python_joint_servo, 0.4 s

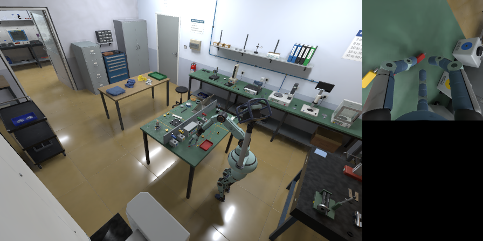R joints -6 44 100 -104 -32 113, 567 190 41, 26 55 -79, 95 -1 31, 29, tips 0 -22 146, 19 11 147, -19 11 147. Torso joints 308. Base. Camera -149 1499 1551, 45 -66 -61, -80 -59 5
arm.servo_j([-0.100, 0.774, 1.750, -1.811, -0.554, 1.975])
arm.gripper.move(0.029)
arm.move_thumb(0.000, -0.022, 0.146)
arm.move_index(0.019, 0.011, 0.147)
arm.move_middle(-0.019, 0.011, 0.147)
torso.move(0.308)
base.move(0.000, 0.000, 0.000)

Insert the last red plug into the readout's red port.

arm.servo_j([-0.122, 0.820, 1.727, -1.758, -0.537, 1.934])
arm.gripper.move(0.028)
arm.move_thumb(0.000, -0.023, 0.146)
arm.move_index(0.020, 0.011, 0.146)
